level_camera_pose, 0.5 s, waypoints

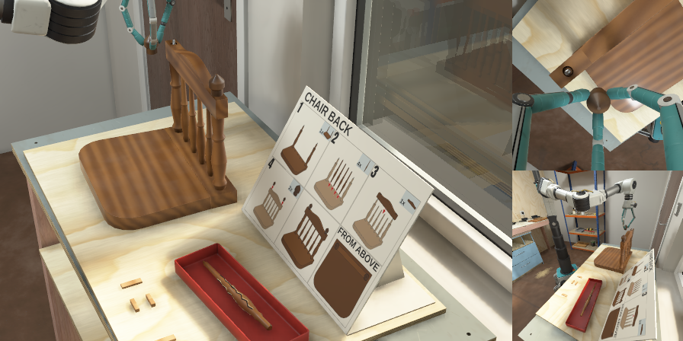R -233 728 1670, 0 100 0, -71 0 -71, 25, tips 0 -18 198, 17 10 199, -17 10 199. Base. Camera 1018, 0 54 84, 100 0 0
R442682667500600500429500429025t500500500i500500500m500500500 B500500500

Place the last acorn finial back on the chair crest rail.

R453676675500600500445500416011t500519494i475485489m524485489
